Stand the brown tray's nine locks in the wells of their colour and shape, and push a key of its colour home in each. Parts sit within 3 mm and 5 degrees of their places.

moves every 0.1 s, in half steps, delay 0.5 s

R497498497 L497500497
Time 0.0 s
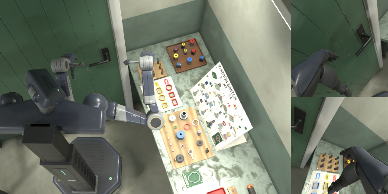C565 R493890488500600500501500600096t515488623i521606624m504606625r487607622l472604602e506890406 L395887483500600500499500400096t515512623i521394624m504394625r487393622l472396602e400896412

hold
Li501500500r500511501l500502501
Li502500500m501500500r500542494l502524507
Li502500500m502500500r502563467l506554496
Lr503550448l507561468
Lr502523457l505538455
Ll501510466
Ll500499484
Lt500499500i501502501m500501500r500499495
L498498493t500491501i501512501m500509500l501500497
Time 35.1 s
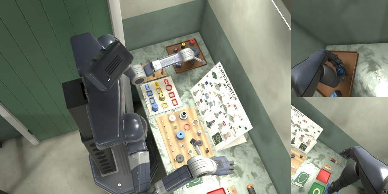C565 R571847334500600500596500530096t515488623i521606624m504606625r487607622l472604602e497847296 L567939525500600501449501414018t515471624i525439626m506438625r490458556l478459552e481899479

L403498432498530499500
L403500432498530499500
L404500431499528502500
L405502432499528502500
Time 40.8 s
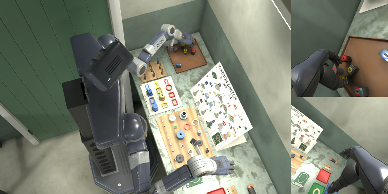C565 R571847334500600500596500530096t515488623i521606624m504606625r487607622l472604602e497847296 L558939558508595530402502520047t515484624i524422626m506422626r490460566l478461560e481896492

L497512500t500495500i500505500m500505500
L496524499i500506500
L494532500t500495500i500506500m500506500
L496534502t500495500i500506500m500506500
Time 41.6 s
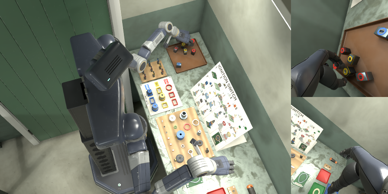C565 R571847334500600500596500530096t515488623i521606624m504606625r487607622l472604602e497847296 L556943563511593536405500530040t515481625i524426626m506426626r490460566l478461560e481895495

Lt500495500i500501500m500506500
Lt500498499i500503499m500501499
Lt501488496i499507497m500505497r500500499l500500499
Lt502477493i498512496m499510495r500500497l501500497
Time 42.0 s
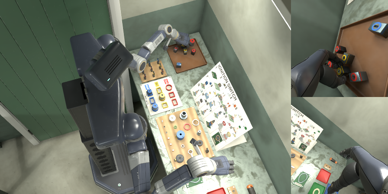C565 R571847334500600500596500530096t515488623i521606624m504606625r487607622l472604602e497847296 L555949563511593536405500530027t515476625i524434626m506434626r490460566l478461560e480895495

L500498500500502500500t503471490i498515495m499513494
Lr500500497l501499497
L497498500500500500500i498515495m500513494r500500497l501499497
L497496500
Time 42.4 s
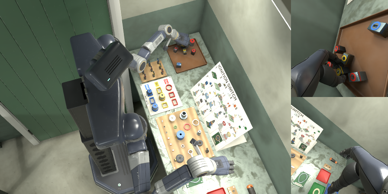C565 R571847334500600500596500530096t515488623i521606624m504606625r487607622l472604602e497847296 L555949563511593536405500530022t515474625i524437626m506437626r490460566l478461560e480895495

L497482500r500500497l500500498
L498466499
L501454496500496500500r500499497l500500498
L504446493500488500500
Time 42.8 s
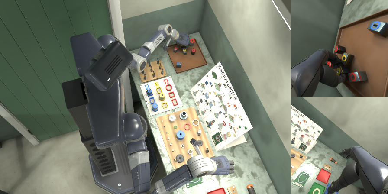C565 R571847334500600500596500530096t515488623i521606624m504606625r487607622l472604602e497847296 L556949563512593536405500531018t515471624i524438626m506438625r490460563l479461557e481895495

L508444470500480500500
L508446441500472500500r500499498l500499499
L499452415500468500500
L489460396500466500500
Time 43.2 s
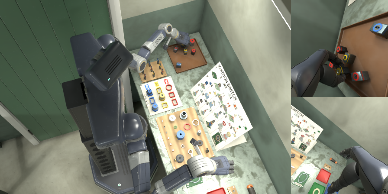C565 R571847334500600500596500530096t515488623i521606624m504606625r487607622l472604602e497847296 L556946563511593536405500531018t515471624i525439626m507438625r490460560l479460554e480895495

L481470387500464500500t503472489r499499499l500499499
L477478385500464500500
L473484387498466499500
L470490387498468499500
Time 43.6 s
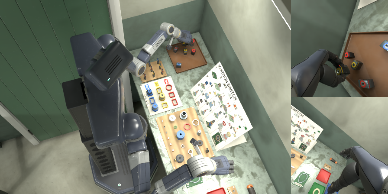C565 R571847334500600500596500530096t515488623i521606624m504606625r487607622l472604602e497847296 L557934557506593537401500517018t515471624i525439626m507438625r490459557l479460552e479898488

L470494387499472502500
L468496386499480502500
L464500388499490502500
L461504388
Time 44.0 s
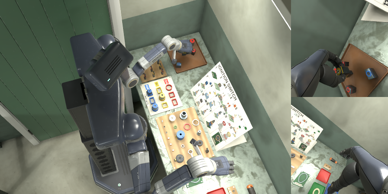C565 R571847334500600500596500530096t515488623i521606624m504606625r487607622l472604602e497847296 L553927532496592538400500490018t515471624i525438626m507438625r490458556l478458551e468904474

L459508388
L459510388
L457516390
L455522393
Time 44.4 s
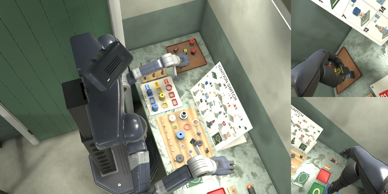C565 R571847334500600500596500530096t515488623i521606624m504606625r487607622l472604602e497847296 L547925507489593536404500471018t515471624i525438626m507438625r490457556l478458551e456906469

L450528399
L448534410
L453542438t504473490i497516494r500499500
L463544466
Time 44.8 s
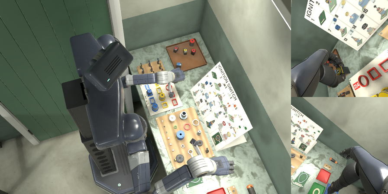C565 R571847334500600500596500530096t515488623i521606624m504606625r487607622l472604602e497847296 L538927482489593536405500469018t515471624i525438626m507438625r490457556l478458551e447906469

L478540486
L491532498
L499520502
hold
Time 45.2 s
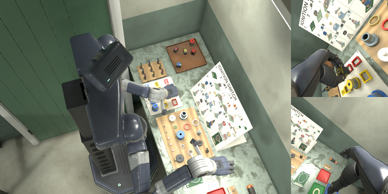C565 R571847334500600500596500530096t515488623i521606624m504606625r487607622l472604602e497847296 L528933460488592536405500470018t515471624i525438626m507438625r490457556l478458551e443906472

hold
hold
hold
hold
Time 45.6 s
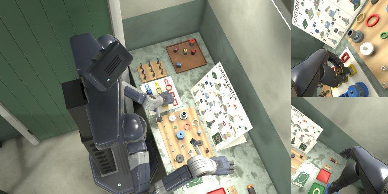C565 R571847334500600500596500530096t515488623i521606624m504606625r487607622l472604602e497847296 L523942455488593536405500470018t516471624i525439626m507438625r490457556l478458551e439905473

L500502503495496496500
L500506503494494495500
L500508503495496496500
L499510502
L497514500
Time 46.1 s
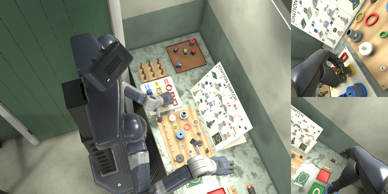C565 R571847334500600500596500530096t515488623i521606624m504606625r487607622l472604602e497847296 L523942455488593536405499469018t516471624i525439626m507438625r490457556l478458551e439905473

L497516500
L497516500
L497516500
hold
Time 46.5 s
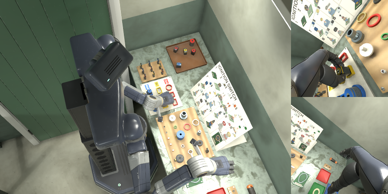C565 R571847334500600500596500530096t515488623i521606624m504606625r487607622l472604602e497847296 L523944455489594533406501467018t516471624i525439626m507438625r490457556l478458551e438905473

Lt505472490i496516494
hold
hold
Lt502485496i499508498m499507498
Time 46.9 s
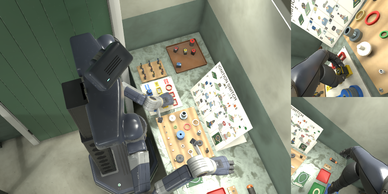C565 R571847334500600500596500530096t515488623i521606624m504606625r487607622l472604602e497847296 L523948455489594533406501467018t516471624i525439626m507438625r490457556l478458551e438905473

L497498500t500500499i501500500m500501500
Lt500501500i501499500m500499500
L497496500t500503500i500498500m500497500
L497494500t500503500i500497499m500497499
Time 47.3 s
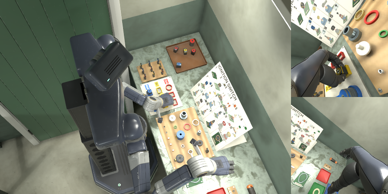C565 R571847334500600500596500530096t515488623i521606624m504606625r487607622l472604602e497847296 L523948455489594533406501467018t516471624i524438626m507438625r490457556l478458551e438905473

L499492502t500507500i500491499m500492499r500501502l500501501
L499480502t500508500i499488500m500490500r500500504l501503503
L499464507501498498500t500506500i499491500r500501504l501502505
L505450525500492497500r500503504
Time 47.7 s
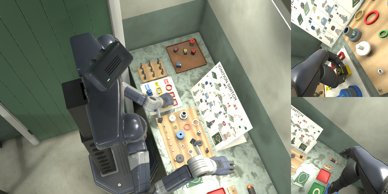C565 R571847334500600500596500530096t515488623i521606624m504606625r487607622l472604602e497847296 L523948455489594533406501467022t515473624i525436626m507436626r490457556l478458551e438905473

L512444547495482496500r500503504l500500502
L523452580492468491500r500501504l500500502
L532468607492456488500r500499503
L535484619489452488500r500500502l501500502
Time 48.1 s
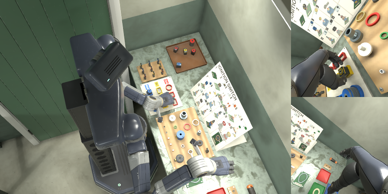C565 R571847334500600500596500530096t515488623i521606624m504606625r487607622l472604602e497847296 L523945455490594533406501467039t515481624i524426626m507427625r490457559l478461553e438905473

L535494622488452487500r500500502
L535502622489450485500l500500502
L536508621490450487500l500500502
L535512619490450487500
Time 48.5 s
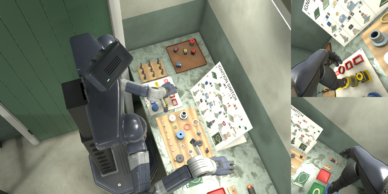C565 R571847334500600500596500530096t515488623i521606624m504606625r487607622l472604602e497847296 L528934468489596527414504450043t515482624i524424625m507425625r490460564l478461557e440906472

L533514618490450487500
L531518611490452487500
L527518597490456487500
L518516568493466489500
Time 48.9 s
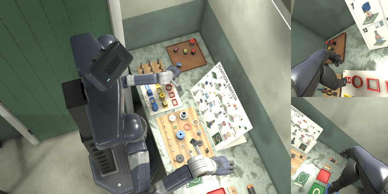C565 R571847334500600500596500530096t515488623i521606624m504606625r487607622l472604602e497847296 L536934494490599514439505421043t515482624i524424625m507425625r490460566l478461559e447906469

L510514543497478495500
L503508521500488497500
hold
hold
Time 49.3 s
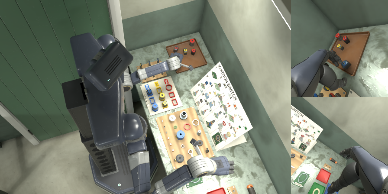C565 R571847334500600500596500530096t515488623i521606624m504606625r487607622l472604602e497847296 L545938521498600502476501403043t515482624i524424625m507425625r490460566l478461560e466905471

hold
L500512500t500496500i500504500m499504500
L501524498t500495500i500505500m499505500
L500532497m500505500
